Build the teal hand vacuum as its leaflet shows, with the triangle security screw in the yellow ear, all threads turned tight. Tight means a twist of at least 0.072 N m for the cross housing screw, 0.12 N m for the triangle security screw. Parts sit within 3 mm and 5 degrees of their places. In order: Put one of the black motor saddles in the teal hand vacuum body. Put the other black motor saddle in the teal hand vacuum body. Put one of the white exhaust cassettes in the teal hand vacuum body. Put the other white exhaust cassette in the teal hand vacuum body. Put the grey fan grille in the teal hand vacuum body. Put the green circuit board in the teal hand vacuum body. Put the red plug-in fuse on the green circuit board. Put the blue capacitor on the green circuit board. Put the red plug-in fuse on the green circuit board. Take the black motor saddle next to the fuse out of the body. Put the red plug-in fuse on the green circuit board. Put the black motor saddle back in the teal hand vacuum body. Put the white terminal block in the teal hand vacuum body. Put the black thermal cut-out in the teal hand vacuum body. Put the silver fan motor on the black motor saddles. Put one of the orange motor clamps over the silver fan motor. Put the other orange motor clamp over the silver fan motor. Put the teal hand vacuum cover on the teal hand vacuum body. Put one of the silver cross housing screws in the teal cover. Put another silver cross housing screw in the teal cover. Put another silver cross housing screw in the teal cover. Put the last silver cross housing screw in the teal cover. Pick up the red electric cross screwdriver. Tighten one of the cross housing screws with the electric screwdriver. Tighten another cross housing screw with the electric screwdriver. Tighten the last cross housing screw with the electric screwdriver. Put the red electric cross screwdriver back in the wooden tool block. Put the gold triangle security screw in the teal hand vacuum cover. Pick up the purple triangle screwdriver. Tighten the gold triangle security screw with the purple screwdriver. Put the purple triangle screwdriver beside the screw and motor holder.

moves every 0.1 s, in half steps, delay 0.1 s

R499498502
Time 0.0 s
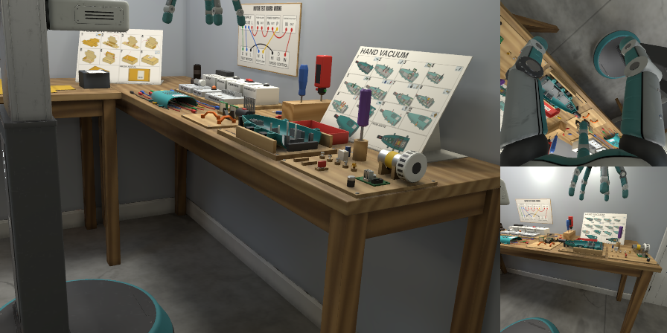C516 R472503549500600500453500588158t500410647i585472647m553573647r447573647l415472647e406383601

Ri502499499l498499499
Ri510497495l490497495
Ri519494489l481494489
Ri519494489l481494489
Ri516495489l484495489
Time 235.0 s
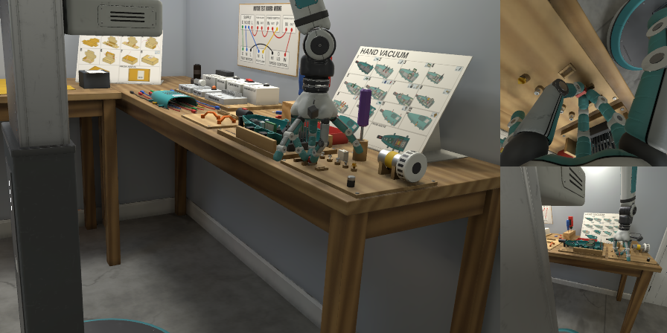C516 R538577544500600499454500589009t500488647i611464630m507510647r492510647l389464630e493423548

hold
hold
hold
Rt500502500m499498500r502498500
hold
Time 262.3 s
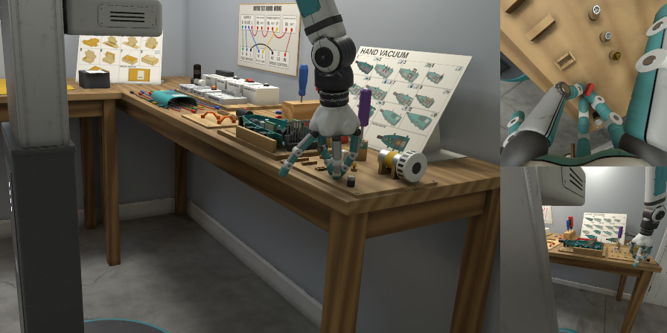C516 R548579522511599511553504415009t500491647i616462626m504507647r489516646l389464629e493429531

R497498498492500505500t500503499m501498498
R498498499491500506500t500504499m502497498r498501502
R499500502491500506500t500505498m501495497
R497500501492500505500t500505497m500494497r500500501
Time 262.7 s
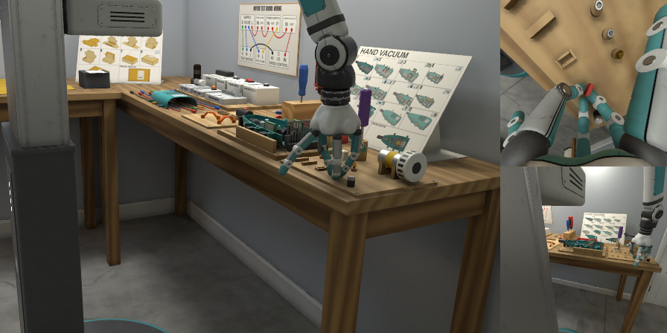C516 R548579521507600505553501415010t500492647i616462626m507508647r488516647l389464629e493429533

R496500500494500506500t500505496m497492496r500501500
hold
hold
R497498501498500499500
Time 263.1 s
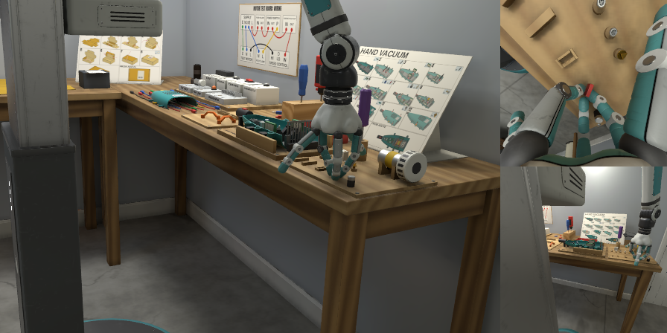C516 R548579521504600503553500415009t500492646i616462626m506507647r489516647l389464629e494430534

Rt500500501m497498500
R499498502500500500500m495498499
Rm494497499
Rt500502499m494495497
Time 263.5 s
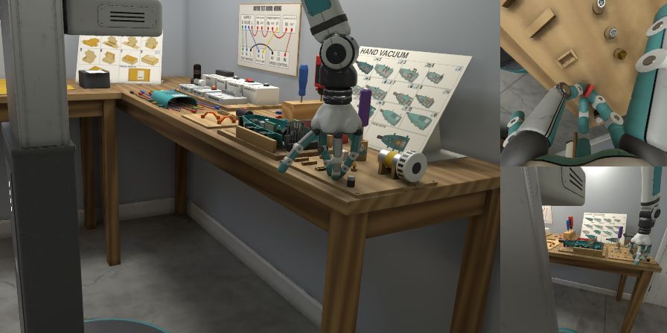C516 R548579521504600502553500415010t500491648i616462626m504508648r488517647l389464629e494430534

R498500499t500494500m497498498
Rt500488499m500500498
Rt500488498m504504500
Rt500487498m506505501r500499500
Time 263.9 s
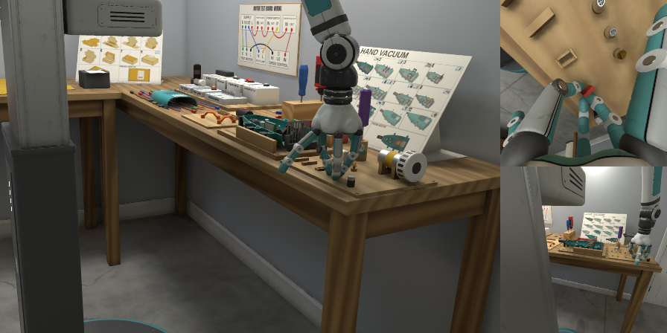C516 R548580521504600502553500415016t500482647i616462626m503508646r488517647l389464629e494430534

Rt500498501m504503502
Rt500504502m501500501r499499500
Rt500508502
Rt500509500m499498501
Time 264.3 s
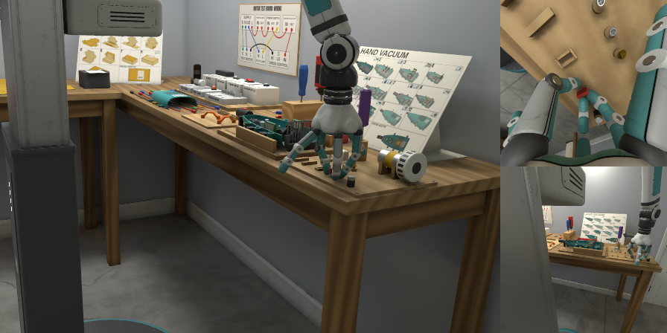C516 R548579521504600502553500415018t500481648i616462626m506510648r488516647l389464629e494430534

Rt500511499m499499500
Rt500511498r500501500
R497500501t500502500
Rt500495500m500501500
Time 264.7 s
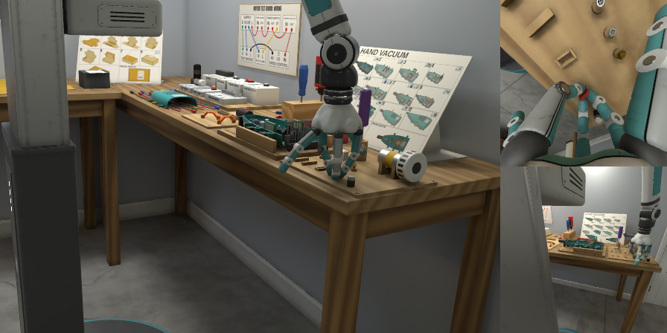C516 R548579521504600502553500415011t500491647i616462626m506509648r488516647l389464629e494430534

Rt500489500m500501500
Rt500489500m500502500
Rt500497500m501502500
R497498501t500502500
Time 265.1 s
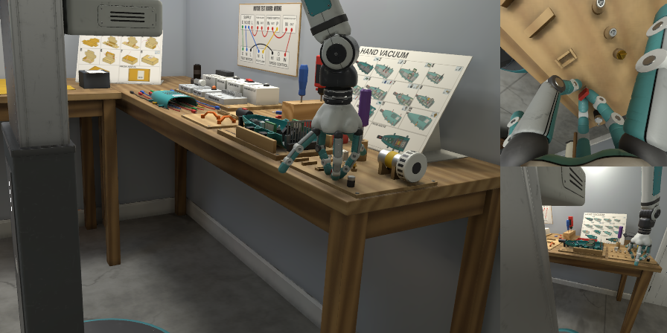C516 R548579521504600502553500415019t500480647i616462626m506510648r488516647l389464629e494430534

R497494501t500508500m501502501
R498492499t500511500m500500501
R498488499t500504500m501500500
R497488501t500499500m501499499
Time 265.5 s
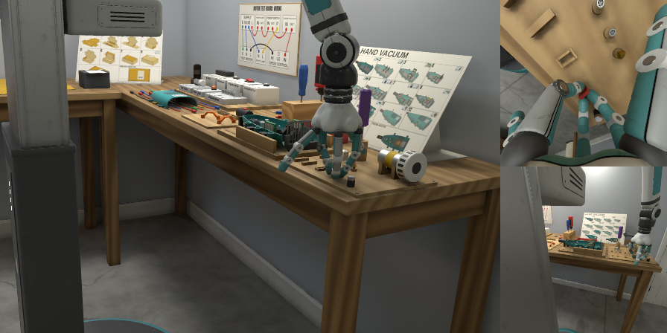C516 R548578521504600502553500415013t500490647i616462626m507511649r488516647l389464629e493429534

R497490501t500496499m501500498
hold
hold
Rm501501500
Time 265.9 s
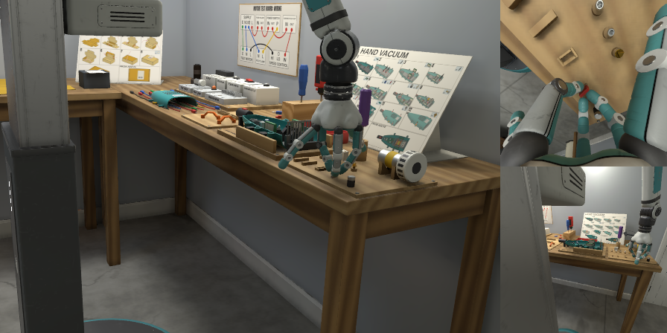C516 R548577521504600502553500415016t500486647i616462626m508511647r488516647l389464629e493428534

hold
R499498502
R502498501500500504500
R504498500500498507500
R503498502499498509500
R502498501500498507500
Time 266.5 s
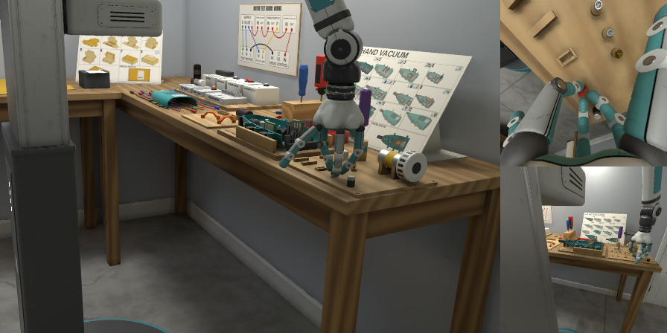C516 R549577521501600502553502416017t500486646i616462626m508512647r488516647l389464629e494430535

R500498500500500504500
hold
hold
R499496502m498497500
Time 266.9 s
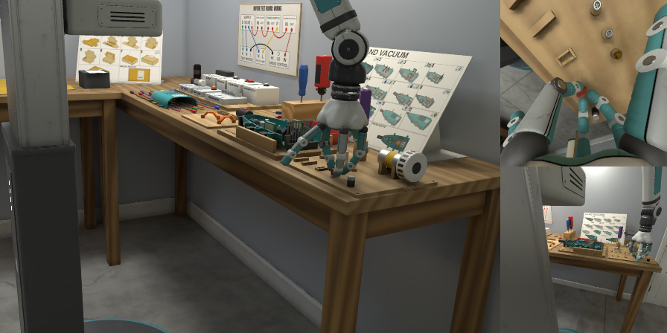C516 R549577521497600502553503416017t500486646i616462626m508512647r488516647l389464629e495430535

Rm495493499
hold
hold
Rm499498499
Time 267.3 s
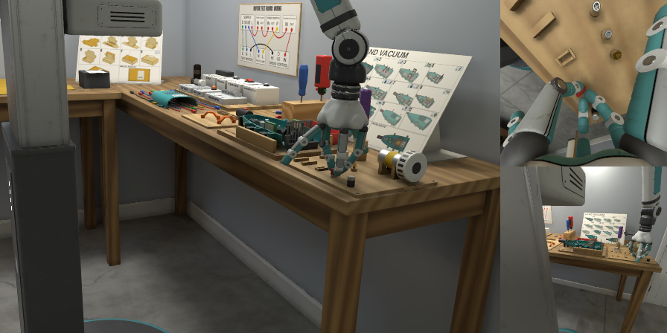C516 R549577521498600502554503416012t500486647i616462626m504506646r488516647l389464629e495430535

Rm499498498
Rm499497497
hold
Rt500501500m499497497
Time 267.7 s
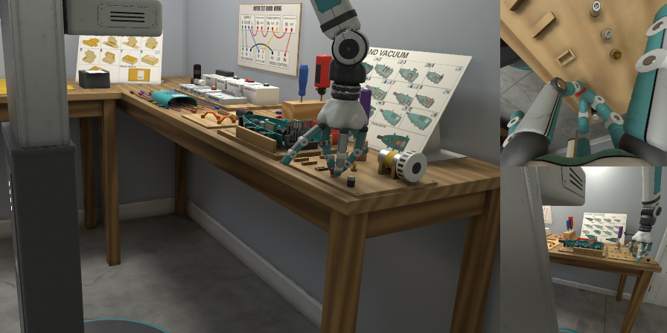C516 R549577521498600502554503416012t500485647i616462626m504505645r488516647l389464629e495430535

Rm499497499
Rt500502500
Rt500503499m500498501
Rt500501499m503504502
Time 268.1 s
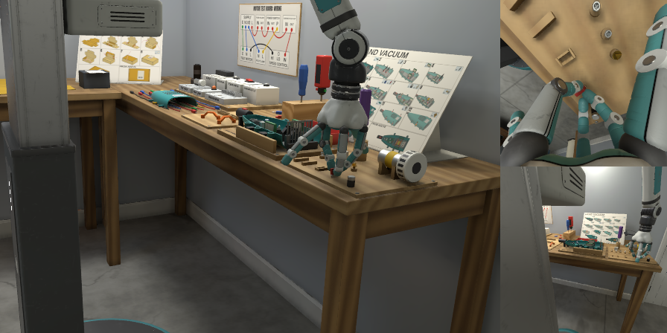C516 R549577521498600502554503416011t500485647i616462626m503504645r488516647l389464629e495430535

Rt500501498m505507502
Rt500501498m506508501
hold
Rt500500501m500501500
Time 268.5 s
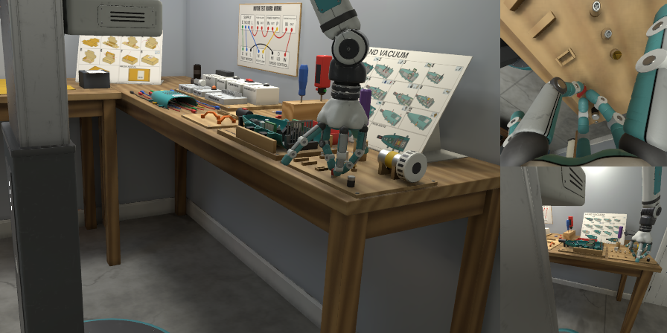C516 R549577521498600502554503416016t500487645i616462626m508511646r488516647l389464629e495430535

Rm498497500
Rt500499501
Rm498497500
hold
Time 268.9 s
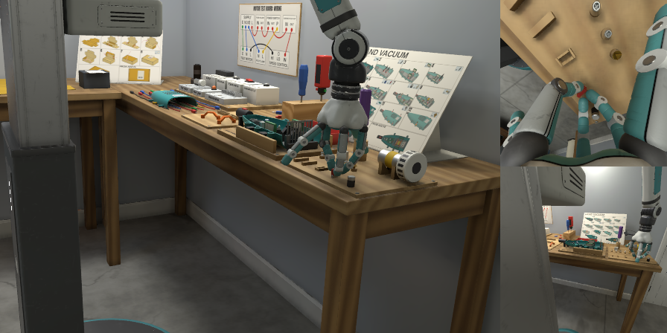C516 R549577521498600502554503416015t500486647i616462626m506508647r488516647l389464629e495430535

hold
Rt500504500
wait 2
Rt500502500
Rt500503500
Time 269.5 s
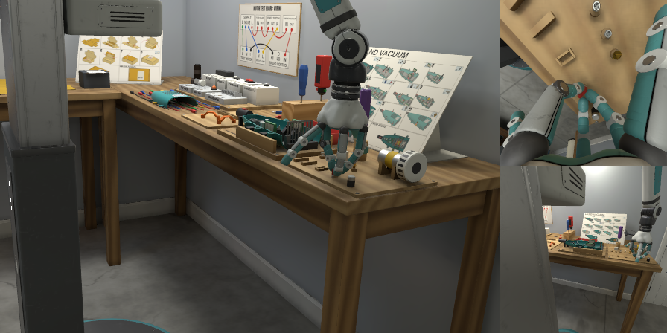C516 R549577521498600502554503416012t500489647i616462626m506508647r488516647l389464629e495430535

hold
Rt500504499m499499500
Rt500503498m499498499
Rm499496499
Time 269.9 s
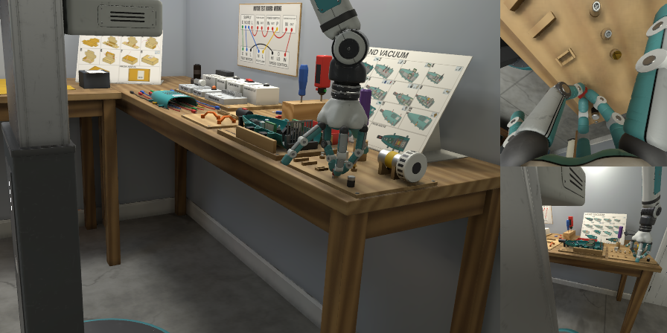C516 R549577521498600502554503416011t500491647i616462626m506509647r488516647l389464629e494430535

Rt500500497m499495498
hold
hold
R497494501
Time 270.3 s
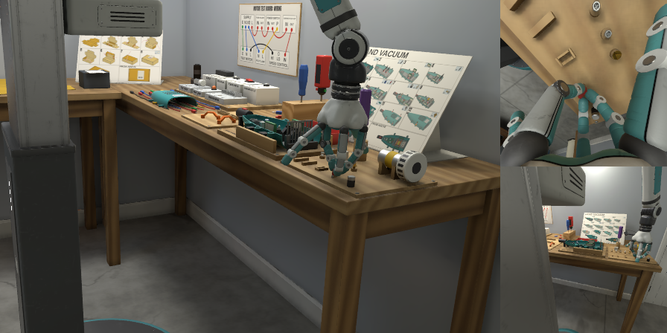C516 R549577521498600502554503416012t500489645i616462626m506508647r488516647l389464629e495430535

R497490501
R497482501
R497478501
R497484501
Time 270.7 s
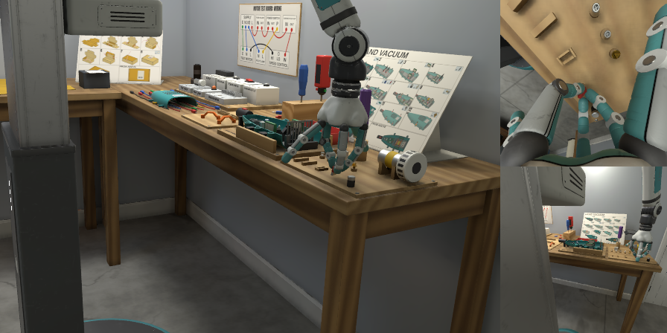C516 R549575521498600502554503416012t500489645i616462626m506507647r488516647l389464629e493428535

hold
hold
R497506501493500489500
R494512501488500481500
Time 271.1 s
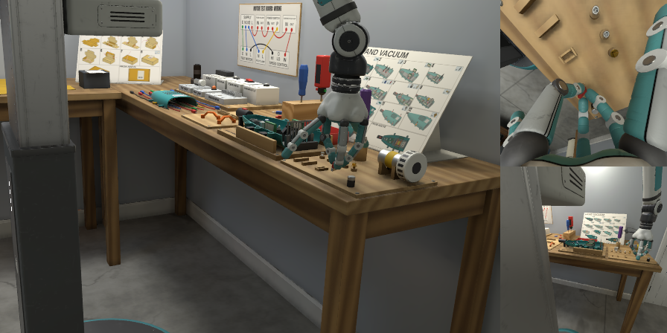C516 R549574521499600501553502416012t500489645i616462626m506507647r488516647l389464629e493427536

R493512503491500485500
R496510502
R497508501
R498504499
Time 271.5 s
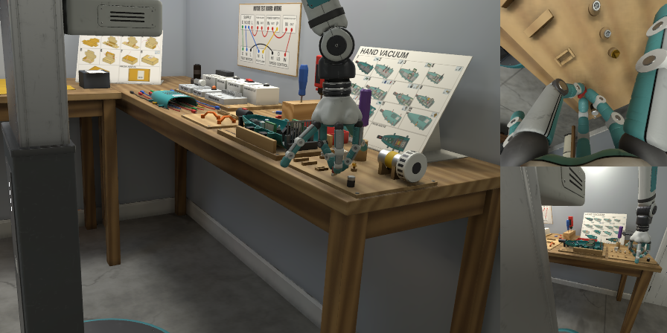C516 R549577522507600496553492416012t500489645i616462626m506507647r488516647l389464629e493427537

R498502499
R498502499
R496502500
hold
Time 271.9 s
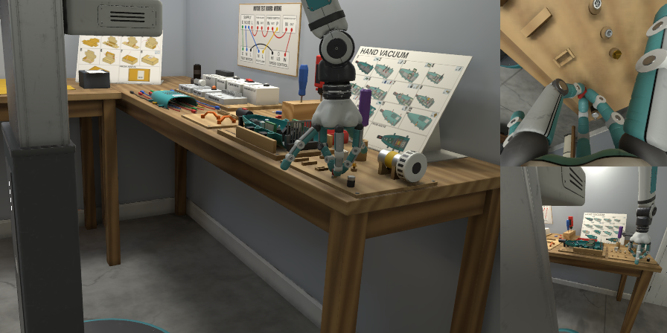C516 R549578521507600496553492416011t500489645i616462626m506507647r488516647l389464629e493427536

hold
hold
Rt500504503m497498500
Rt500511500m496498499
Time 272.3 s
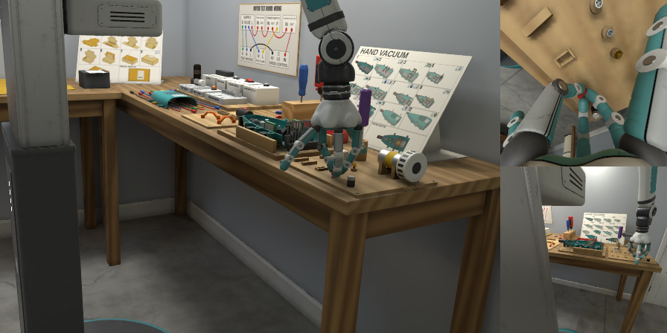C516 R549578521507600496553493416011t500490646i616462626m506508647r488516647l389464629e493427536

Rt500513498m495496498
Rt500513496m494494496
Rt500510495m495489494r501500500
Rt500506494m496484491r502499500
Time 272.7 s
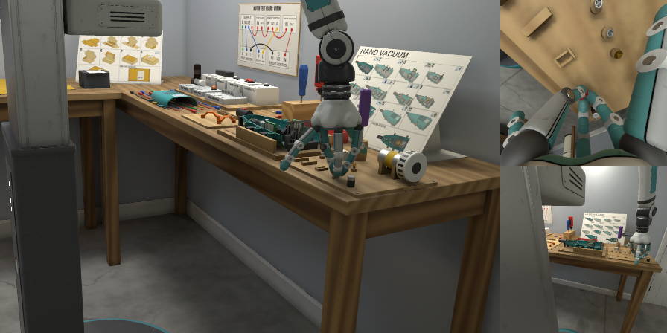C516 R549578521507600496553492416010t500496648i616462626m504512649r487517647l389464629e493427536

hold
Rt500496498m501493497r500499500
Rt500495498m501491496
Rt500495497m501490495
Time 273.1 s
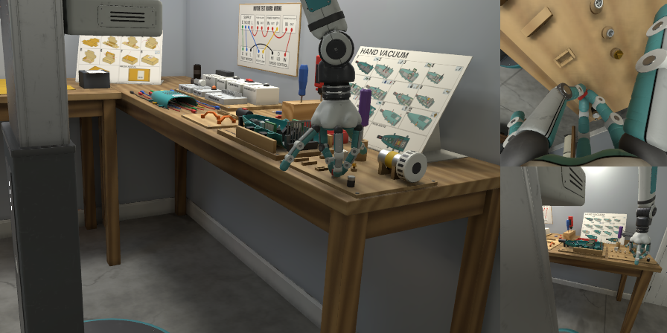C516 R549578521507600496553493416011t500490647i616462626m505508647r488516647l389464629e494427536

Rt500499497m500489494
Rt500504498
Rt500510499m497495496
R500494500
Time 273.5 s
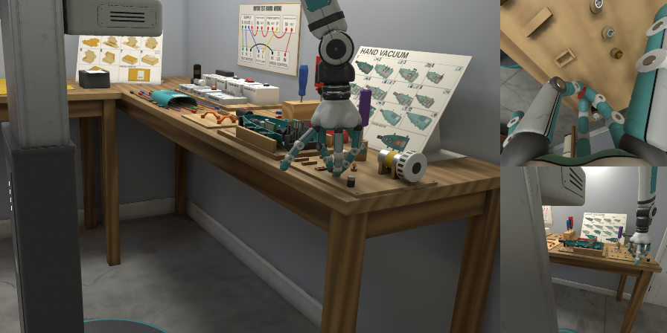C516 R549578521507600496553493416011t500487646i616462626m507503645r488516647l389464629e493427536

R500488500
R497480501
R494478501
R497486501
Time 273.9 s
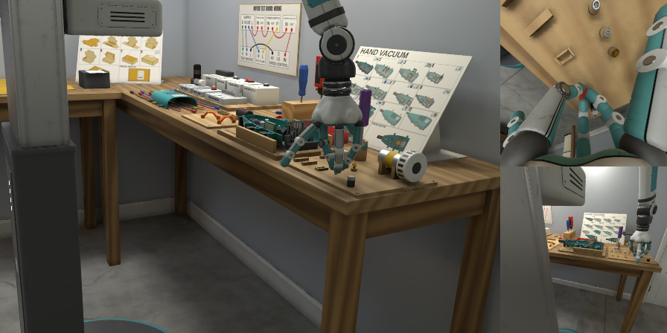C516 R549575521507600496553492416010t500490647i616462626m507507646r488516647l389464629e492425537

hold
hold
R497478505
R492460514
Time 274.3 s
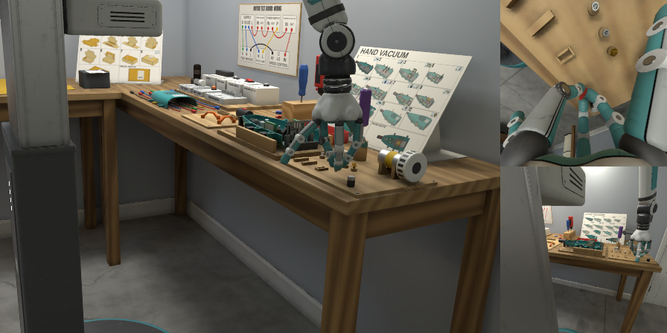C516 R549573522507600496553493416010t500490647i616462626m507507646r488516647l389464629e491423537

R483452534
R476454558
R470454580
R464456593
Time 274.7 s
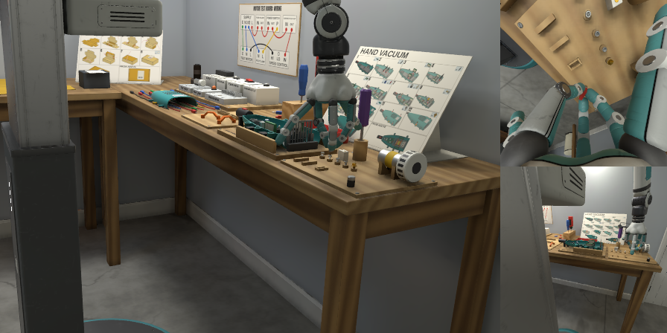C516 R545563533508600496553492416010t500490647i616462626m507507646r488516647l389464629e486414544

R460460602
R457464608502502501500
R456468609505508503500
R457472608511516505500
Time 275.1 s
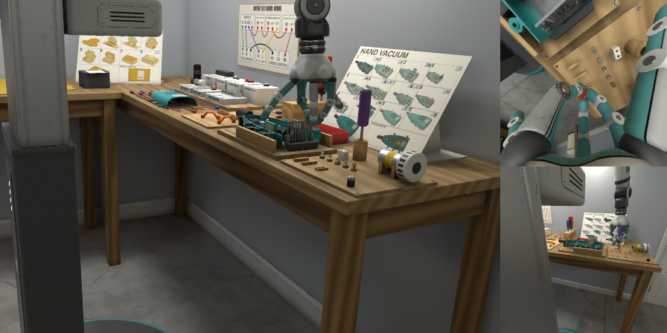C516 R536555557507600496551493414010t500490647i616462626m507507646r488516647l389464629e479405557

R457478608516522508500
R458484610517526510500
R458490610519528512500
R458496610518528513500
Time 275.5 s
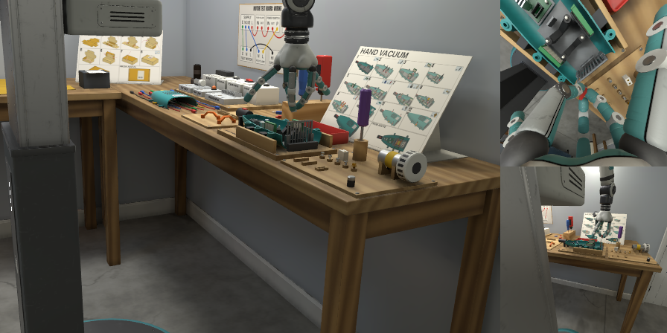C516 R526551581501600507534506406010t500490647i616462626m507507646r488516647l389464629e475401567

R461508605518528513500
R462520599516526512500
R469532584514522511500
R476542565511518509500
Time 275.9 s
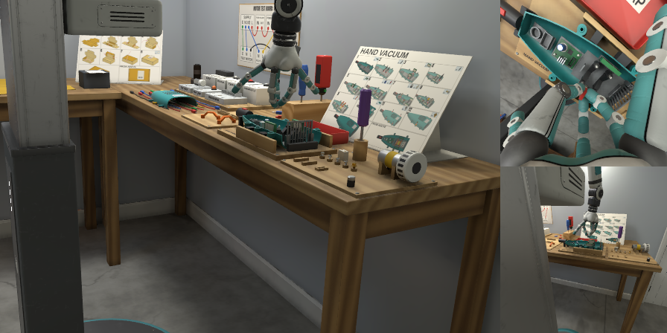C516 R518555603494598517515518403010t500490647i616462626m507507646r488516647l389464629e476404576

R484548544509514508500
R489550526507510507500
R495542511505508503500
R498532503503506502500
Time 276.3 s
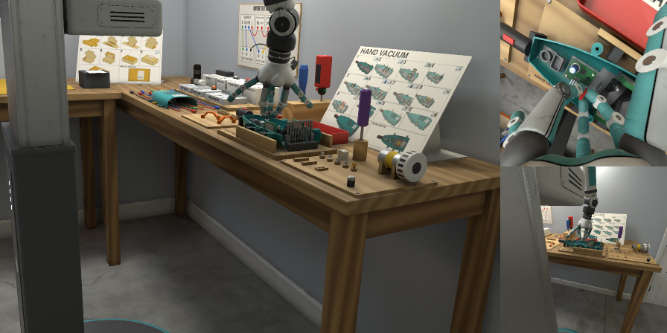C516 R516566610491597522506523403010t500490647i616462626m507507646r488516647l389464629e481412581

R498516499
hold
hold
hold
hold
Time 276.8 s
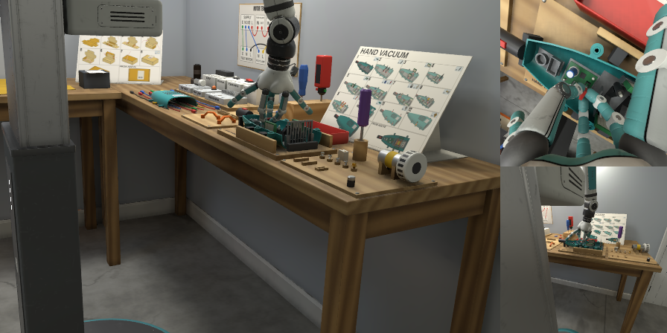C516 R516568610491597523504524403010t500490647i616462626m507507646r488516647l389464629e483414581

hold
R499498497
R500498496
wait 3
R498504499
R498508499
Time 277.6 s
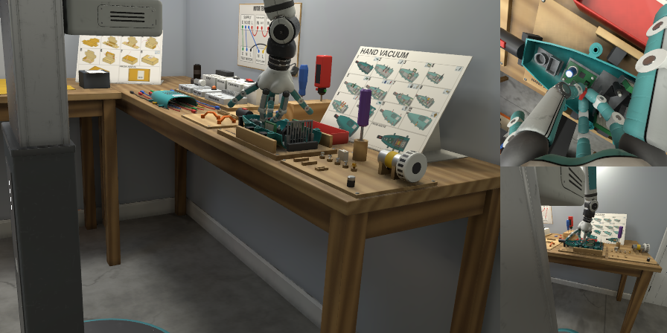C516 R516568610491597523504524403010t500490647i616462626m507507646r488516647l389464629e483414581

R500508500
R498506499
R499504497
R499502497
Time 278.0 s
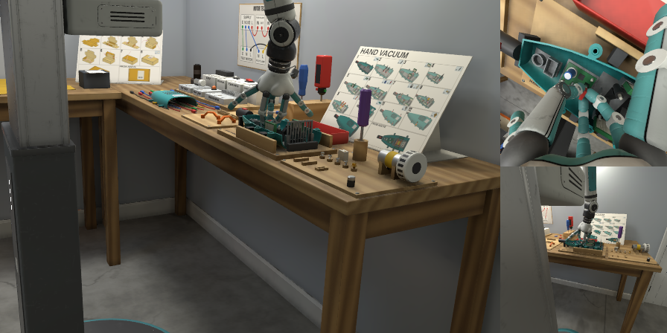C516 R516570610491597523504524403010t500490647i616462626m507507646r488516647l389464629e484416581

hold
Rt500502499m497500500
Rt500503499m495500501
Rt500505498m494499501
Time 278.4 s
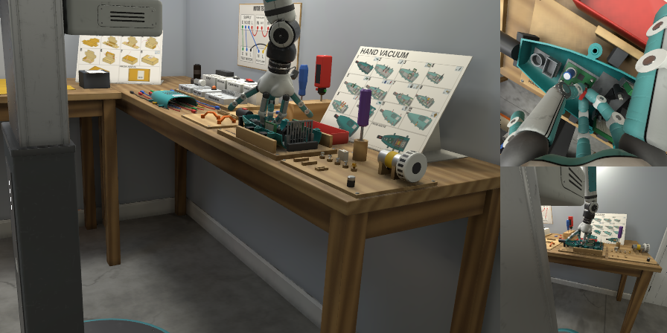C516 R516570610491597523504524403011t500490647i616462626m506508647r488516647l389464629e484416581

Rt500506497m493496499
R497500498500498500500t500506496m494493496
R495500497500496500500m496490494
hold
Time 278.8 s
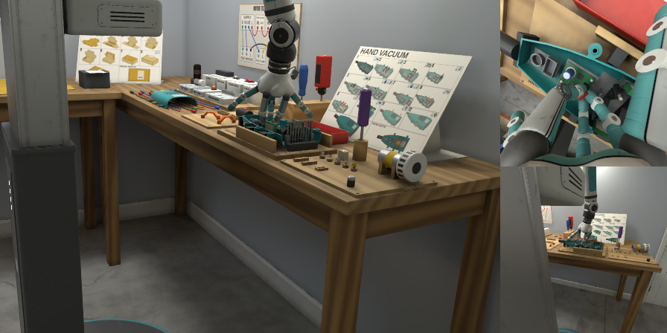C516 R516571610490597523505523403010t500493646i616462626m502510649r488516647l389464629e484416581

hold
hold
R501496498
R502492497
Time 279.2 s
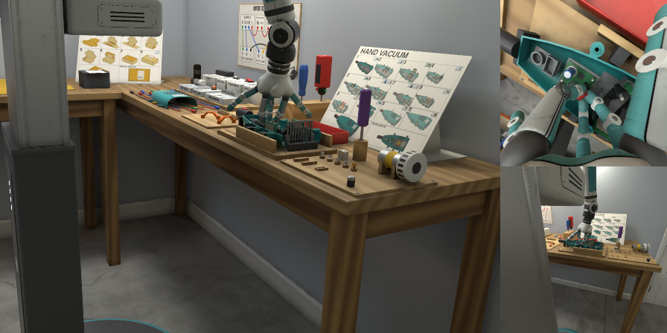C516 R515570610490597523506523403009t500493646i616462626m502510648r488516647l389464629e484416581

R500486496
R499478494
R500466496
R501454494500498500500
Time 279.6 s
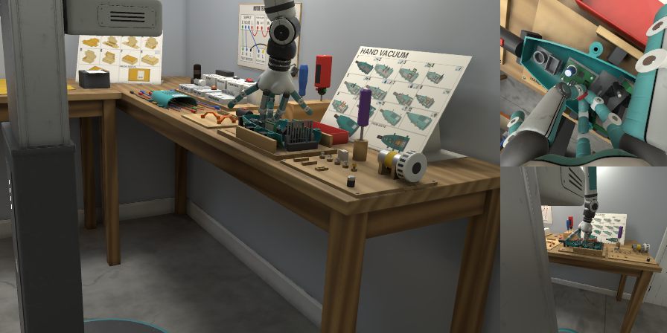C516 R516567610490597523506524403009t500493646i616462626m502510648r488516647l389464629e482412580

R505440484497496498500
R509432470495494497500
R520438442493492493500
R529454415491490492500
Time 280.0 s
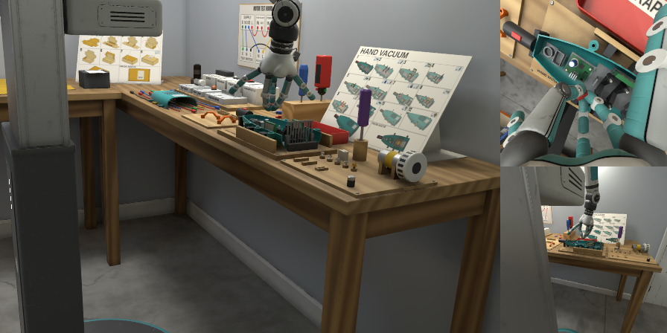C516 R518554605492598520510521403009t500492646i616462626m502510648r488516647l389464629e475403574

R538478397489488491500
R542498390486486492500
R542514390485486491500
R540524389485484491500
